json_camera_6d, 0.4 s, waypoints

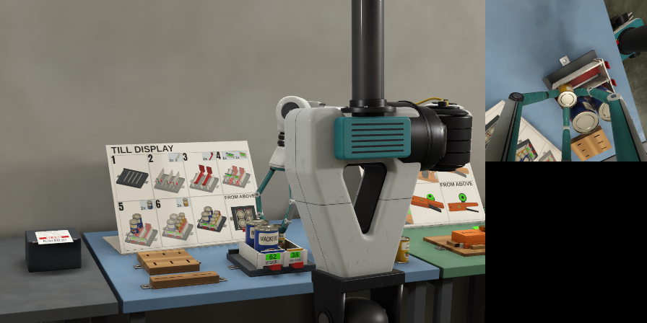R 89 165 1696, -13 99 6, -61 -3 -79, 35, tips 0 -22 199, 22 13 199, -21 13 199. Base. Camera 1298, 2 -99 -14
{"arm": {"position": [0.089, 0.165, 1.696], "rotation": [0.781, 0.143, -0.608, -0.611, -0.030, -0.791], "gripper": 0.035, "thumb": [0.000, -0.022, 0.199], "index": [0.022, 0.013, 0.199], "middle": [-0.021, 0.013, 0.199]}, "base": [0.000, 0.000, 0.000]}

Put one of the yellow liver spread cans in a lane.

{"arm": {"position": [0.088, 0.171, 1.696], "rotation": [0.781, 0.143, -0.608, -0.611, -0.030, -0.791], "gripper": 0.021, "thumb": [0.000, -0.010, 0.196], "index": [0.005, 0.003, 0.193], "middle": [-0.003, 0.004, 0.193]}, "base": [0.000, 0.001, 0.000]}
